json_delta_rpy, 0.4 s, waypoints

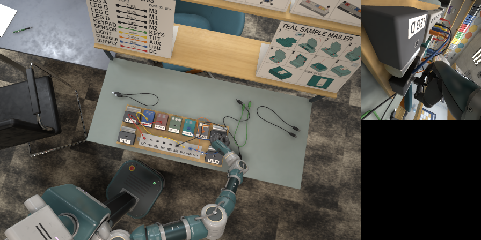R 639 -290 939, 84 32 -44, -37 93 -4, 6, tips 19 32 107, 18 60 108, 6 45 62, -10 43 56, -22 42 51. Base. Camera 419 -191 2155, 13 9 -99, 54 -84 -1

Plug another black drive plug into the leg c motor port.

{"arm": {"position": {"x": -0.6, "y": -1.9, "z": -6.1}, "rotation": {"roll": -0.1, "pitch": 0.1, "yaw": 0.0}, "grip": 0.00, "thumb": {"thumb_x": 2.0, "thumb_y": 24.0, "thumb_z": -16.1}, "index": {"index_x": 4.9, "index_y": -22.5, "index_z": -16.5}, "middle": {"middle_x": 0.0, "middle_y": 0.3, "middle_z": -0.8}, "ring": {"ring_x": -0.1, "ring_y": 0.1, "ring_z": 0.1}, "little": {"little_x": 0.2, "little_y": 0.3, "little_z": 0.0}}, "base": {"forward": 0.1, "left": 0.0, "turn_left": 0.0}}
